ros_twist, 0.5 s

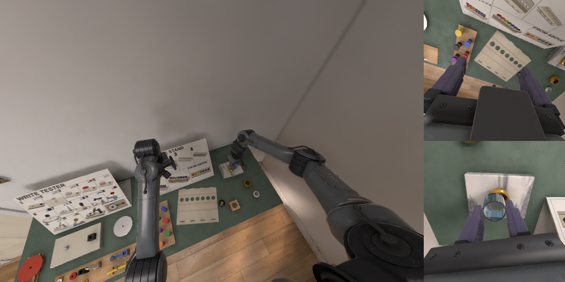R 486 -383 931, 0 0 -100, 0 100 0, 39. L 562 15 1158, 0 0 -100, 0 -100 0, 94. Base. Camera 221 -38 1792, 48 -30 -82, -54 -84 0

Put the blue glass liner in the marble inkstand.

right_twist: {linear: {x: 0.014, y: 0.015, z: -0.003}, angular: {x: 0.00, y: 0.00, z: 0.00}}
right_gripper: {position: 0.033}
left_twist: {linear: {x: 0.000, y: 0.000, z: 0.000}, angular: {x: 0.00, y: 0.00, z: 0.00}}
left_gripper: {position: 0.094}
cmd_vel: {linear: {x: 0.000, y: 0.000}, angular: {z: 0.000}}
